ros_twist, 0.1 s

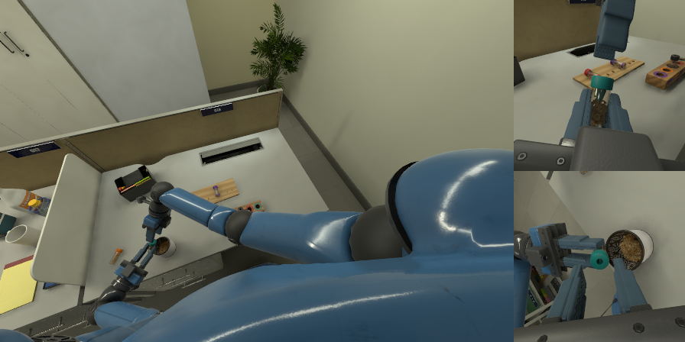R 414 303 187, -29 51 -81, 72 -44 -54, 36. L 388 344 130, 74 -67 -11, -67 -71 -20, 22. Base. Camera 98 -23 922, 53 -19 -83, -33 -94 0

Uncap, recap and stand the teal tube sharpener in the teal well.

right_twist: {linear: {x: 0.000, y: 0.000, z: 0.000}, angular: {x: 0.00, y: 0.00, z: 0.00}}
right_gripper: {position: 0.036}
left_twist: {linear: {x: 0.000, y: 0.000, z: 0.000}, angular: {x: 0.00, y: 0.00, z: 0.00}}
left_gripper: {position: 0.014}
cmd_vel: {linear: {x: 0.000, y: 0.000}, angular: {z: 0.00}}
